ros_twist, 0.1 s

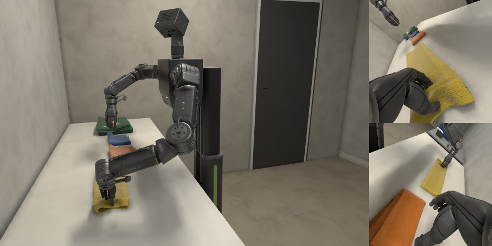R 375 -287 1002, -5 -24 -97, 17 96 -24, 70, tips 12 -2 104, 18 81 105, 3 80 105, -11 81 102, -23 81 89. L 417 289 818, 0 0 -100, 0 100 0, 38, tips 13 -21 104, 18 -71 106, 3 -74 105, -11 -75 102, -22 -73 92. Base. Camera 391 1268 1372, -27 -93 -24, -96 28 -2

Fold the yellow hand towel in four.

right_twist: {linear: {x: 0.000, y: 0.000, z: 0.000}, angular: {x: 0.00, y: 0.00, z: 0.00}}
right_gripper: {position: 0.070}
right_thumb: {thumb_x: 0.000, thumb_y: 0.000, thumb_z: 0.000}
right_index: {index_x: 0.000, index_y: 0.000, index_z: 0.000}
right_middle: {middle_x: 0.000, middle_y: 0.000, middle_z: 0.000}
right_ring: {ring_x: 0.000, ring_y: 0.000, ring_z: 0.000}
right_little: {little_x: 0.000, little_y: 0.000, little_z: 0.000}
left_twist: {linear: {x: -0.001, y: -0.017, z: 0.004}, angular: {x: 0.00, y: 0.00, z: 0.00}}
left_gripper: {position: 0.000}
left_thumb: {thumb_x: -0.004, thumb_y: -0.020, thumb_z: -0.022}
left_index: {index_x: 0.000, index_y: 0.059, index_z: -0.025}
left_middle: {middle_x: 0.000, middle_y: 0.080, middle_z: -0.009}
left_ring: {ring_x: 0.000, ring_y: 0.051, ring_z: 0.000}
left_little: {little_x: 0.001, little_y: 0.059, little_z: 0.003}
cmd_vel: {linear: {x: 0.000, y: 0.000}, angular: {z: 0.00}}
